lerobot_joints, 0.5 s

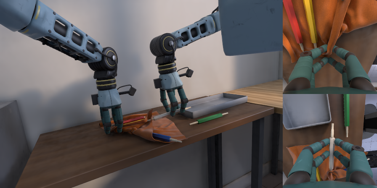R joints 90 18 -107 102 -94 80 98, 395 -36 48, -2 -12 -99, -97 24 -1, 9, tips 19 -7 130, 19 18 131, -19 17 130, -19 -8 130. L joints 95 42 -118 103 -92 65 -128, 454 174 21, 0 0 -100, -99 16 0, 0, tips 18 5 131, 19 -10 131, -19 -10 129, -19 1 127. Torso joints 640. Base. Camera -17 326 216, 85 -49 -18, -51 -85 -11
{"right_j1.pos": 89.6, "right_j2.pos": 18.4, "right_j3.pos": -107.2, "right_j4.pos": 102.0, "right_j5.pos": -94.0, "right_j6.pos": 79.9, "right_j7.pos": 98.2, "right_grip.pos": 8, "right_thumb_x.pos": 18.7, "right_thumb_y.pos": -6.8, "right_thumb_z.pos": 130.3, "right_index_x.pos": 18.6, "right_index_y.pos": 18.1, "right_index_z.pos": 130.7, "right_middle_x.pos": -18.6, "right_middle_y.pos": 17.3, "right_middle_z.pos": 130.3, "right_ring_x.pos": -18.6, "right_ring_y.pos": -7.6, "right_ring_z.pos": 130.2, "left_j1.pos": 94.8, "left_j2.pos": 41.6, "left_j3.pos": -118.2, "left_j4.pos": 102.8, "left_j5.pos": -92.2, "left_j6.pos": 64.6, "left_j7.pos": -128.2, "left_grip.pos": 0, "left_thumb_x.pos": 18.5, "left_thumb_y.pos": 4.6, "left_thumb_z.pos": 131.3, "left_index_x.pos": 18.6, "left_index_y.pos": -9.9, "left_index_z.pos": 130.8, "left_middle_x.pos": -18.6, "left_middle_y.pos": -10.0, "left_middle_z.pos": 128.5, "left_ring_x.pos": -18.6, "left_ring_y.pos": 0.6, "left_ring_z.pos": 127.4, "t1.pos": 639.9, "forward.pos": 0.0, "left.pos": 0.0, "turn_left.pos": 0.0}

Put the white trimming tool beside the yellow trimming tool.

{"right_j1.pos": 89.9, "right_j2.pos": 20.8, "right_j3.pos": -107.7, "right_j4.pos": 104.3, "right_j5.pos": -94.4, "right_j6.pos": 79.8, "right_j7.pos": 98.0, "right_grip.pos": 0, "right_thumb_x.pos": 18.8, "right_thumb_y.pos": 6.7, "right_thumb_z.pos": 123.5, "right_index_x.pos": 18.6, "right_index_y.pos": -3.7, "right_index_z.pos": 121.6, "right_middle_x.pos": -18.6, "right_middle_y.pos": -3.4, "right_middle_z.pos": 121.1, "right_ring_x.pos": -18.6, "right_ring_y.pos": 10.7, "right_ring_z.pos": 120.8, "left_j1.pos": 95.0, "left_j2.pos": 44.1, "left_j3.pos": -118.4, "left_j4.pos": 102.3, "left_j5.pos": -92.0, "left_j6.pos": 64.9, "left_j7.pos": -131.1, "left_grip.pos": 0, "left_thumb_x.pos": 18.5, "left_thumb_y.pos": -11.9, "left_thumb_z.pos": 122.3, "left_index_x.pos": 18.6, "left_index_y.pos": 14.6, "left_index_z.pos": 118.3, "left_middle_x.pos": -18.6, "left_middle_y.pos": 5.0, "left_middle_z.pos": 121.5, "left_ring_x.pos": -18.6, "left_ring_y.pos": -13.4, "left_ring_z.pos": 119.5, "t1.pos": 640.0, "forward.pos": -0.1, "left.pos": -0.2, "turn_left.pos": 0.0}
